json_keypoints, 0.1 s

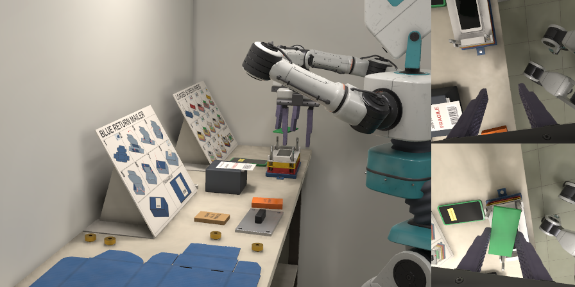R 536 13 148, -5 19 -98, -97 -24 0, 47. L 350 170 148, 0 0 -100, -82 -58 0, 59. Base. Camera -861 1591 561, 73 -65 -22, -66 -75 1
{"right": {"points": [540.9, -10.0, 265.4, 568.1, 21.2, 147.9, 502.9, 4.8, 147.7]}, "left": {"points": [349.6, 169.1, 268.2, 317.3, 146.6, 148.1, 382.0, 192.4, 148.3]}, "base": [0.0, 0.0, 0.000]}

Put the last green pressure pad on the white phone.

{"right": {"points": [522.6, 20.2, 255.9, 537.9, 56.5, 138.4, 483.9, 25.2, 138.2]}, "left": {"points": [349.4, 169.3, 268.2, 317.3, 146.6, 148.1, 382.0, 192.5, 148.3]}, "base": [0.0, 0.1, 0.000]}
